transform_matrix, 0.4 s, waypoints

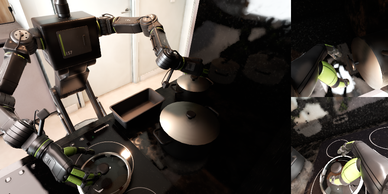R 700 -242 1001, 26 78 -57, 95 -31 1, 70, tips 15 4 124, 24 89 125, 6 90 125, -10 40 66, -22 39 60. L 626 355 1077, -35 79 -50, -91 -41 0, 70, tips 15 -5 124, 24 -89 125, 6 -90 125, -10 -40 66, -21 -39 60. Camera 1019 -324 1500, -58 53 -62, 66 75 3
right matrix: 0.166 0.951 0.260 0.700 0.542 -0.309 0.782 -0.242 0.824 0.011 -0.566 1.001; gripper: 0.070; thumb: 0.015 0.004 0.124; index: 0.024 0.089 0.125; middle: 0.006 0.090 0.125; ring: -0.010 0.040 0.066; little: -0.022 0.039 0.060
left matrix: 0.208 -0.912 -0.354 0.626 -0.454 -0.410 0.791 0.355 -0.867 -0.004 -0.499 1.077; gripper: 0.070; thumb: 0.015 -0.005 0.124; index: 0.024 -0.089 0.125; middle: 0.006 -0.090 0.125; ring: -0.010 -0.040 0.066; little: -0.021 -0.039 0.060

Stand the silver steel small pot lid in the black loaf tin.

right index: 0.023 0.090 0.126; little: -0.021 0.039 0.060
left matrix: 0.212 -0.910 -0.356 0.621 -0.456 -0.414 0.788 0.364 -0.865 -0.005 -0.503 1.045; gripper: 0.060; thumb: 0.015 -0.010 0.124; index: 0.024 -0.084 0.125; middle: 0.006 -0.085 0.125
